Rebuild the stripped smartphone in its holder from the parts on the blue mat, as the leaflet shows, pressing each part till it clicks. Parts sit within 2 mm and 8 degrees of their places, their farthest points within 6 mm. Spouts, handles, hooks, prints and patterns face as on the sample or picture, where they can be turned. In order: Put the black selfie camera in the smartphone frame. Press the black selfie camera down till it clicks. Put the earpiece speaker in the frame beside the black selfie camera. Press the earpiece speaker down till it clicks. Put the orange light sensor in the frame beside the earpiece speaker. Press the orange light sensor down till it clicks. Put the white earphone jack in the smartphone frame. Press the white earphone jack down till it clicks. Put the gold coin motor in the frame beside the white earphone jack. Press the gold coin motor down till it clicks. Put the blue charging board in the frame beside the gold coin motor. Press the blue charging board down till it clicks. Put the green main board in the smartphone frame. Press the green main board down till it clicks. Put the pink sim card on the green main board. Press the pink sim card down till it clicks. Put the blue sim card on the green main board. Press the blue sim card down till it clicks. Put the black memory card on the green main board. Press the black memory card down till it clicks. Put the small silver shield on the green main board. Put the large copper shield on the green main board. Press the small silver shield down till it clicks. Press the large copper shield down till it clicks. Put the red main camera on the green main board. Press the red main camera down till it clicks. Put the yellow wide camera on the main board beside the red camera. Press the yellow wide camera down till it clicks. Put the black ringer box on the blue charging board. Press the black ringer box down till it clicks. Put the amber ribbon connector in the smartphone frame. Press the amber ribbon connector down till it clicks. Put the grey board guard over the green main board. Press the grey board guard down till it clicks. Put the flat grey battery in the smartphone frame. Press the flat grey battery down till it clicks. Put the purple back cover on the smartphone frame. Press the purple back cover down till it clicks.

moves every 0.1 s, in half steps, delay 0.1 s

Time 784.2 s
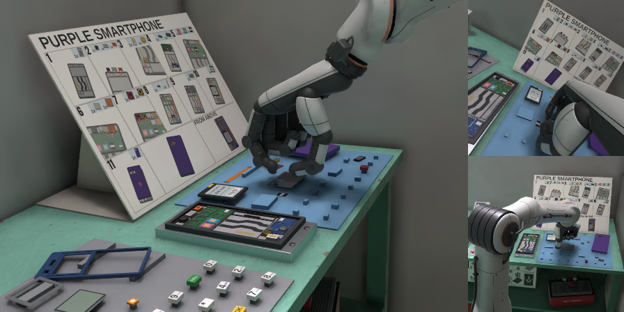C518 R516577464491599490417498556008t524545654i525588656m509561605r486557594l470555585e616482381

hold
hold
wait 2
R500486497501504499500
R500474492500510497500
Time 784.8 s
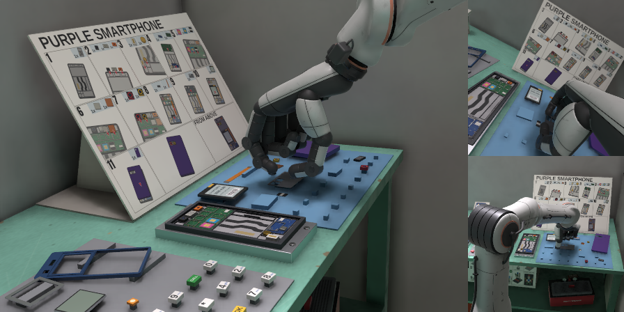C518 R516578464490599490417497556008t524545654i525588656m509561605r486557594l470555585e616482381

R502464482500518494500
R503462472500524494500
R509466466502526493500
R515474461502528490500
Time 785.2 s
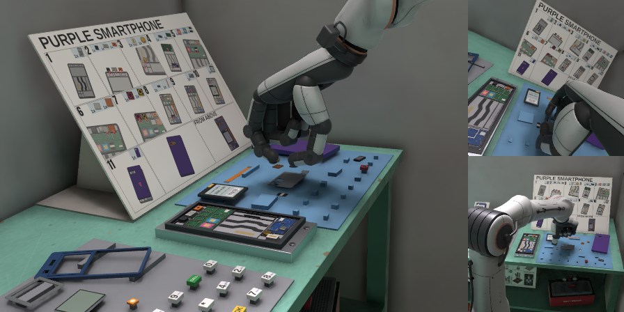C518 R516570459492599492427500568008t524545654i525588656m509561605r486557594l470555585e621481374

R518484461502528490500
R518492461503528492500
R518500461503528492500
R518506461503526492500
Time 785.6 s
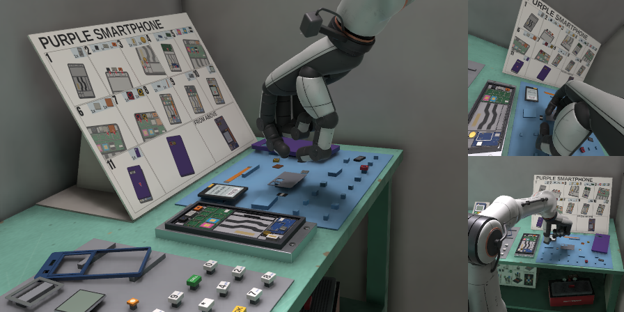C518 R520567451496600495444502583008t524545654i525588656m509561605r486557594l470555585e627481369

R515514466502526490500
R512520472500522492500
R507522482500514494500
R504518493500506497500
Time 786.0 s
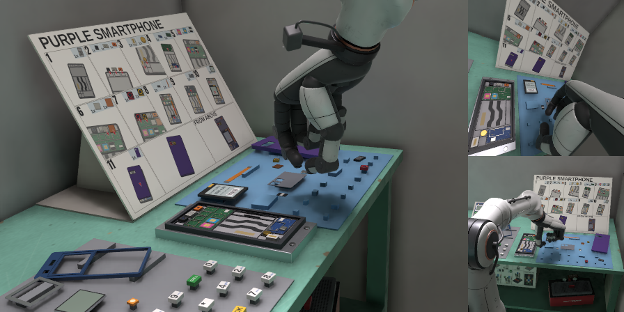C518 R523570445500600497459503591008t524545654i525588656m509561605r486557594l470555585e628481368

R501512499500502497500
hold
hold
hold
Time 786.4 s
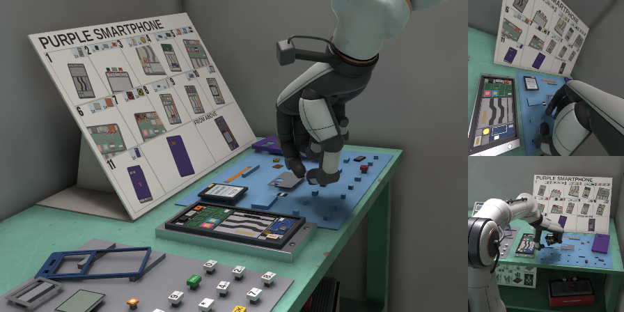C518 R523573444501600497462503592008t524545654i525588656m509561605r486557594l470555585e627481368

hold
Rt500495500i500505500
Rt499489500i499511500
Rt498484506i497515506
Rt495484514i496517515
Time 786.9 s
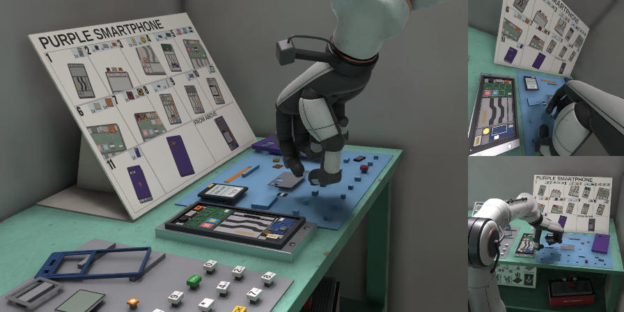C518 R523573444501600497461503592023t524535656i524598658m509561605r486557594l470555585e627481369

Rt498485519i498516520
Rt500483515i500513513
Rt502483508i500515506
Rt501484503i500517502
